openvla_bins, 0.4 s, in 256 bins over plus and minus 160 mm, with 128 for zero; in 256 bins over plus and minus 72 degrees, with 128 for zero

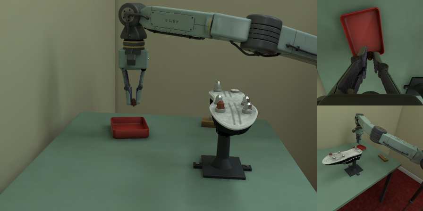R -75 -23 1209, -2 97 25, 100 3 -3, 13. Base. Camera 399, 3 -97 -25

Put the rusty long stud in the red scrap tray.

122 132 135 128 130 129 0 128 128 128
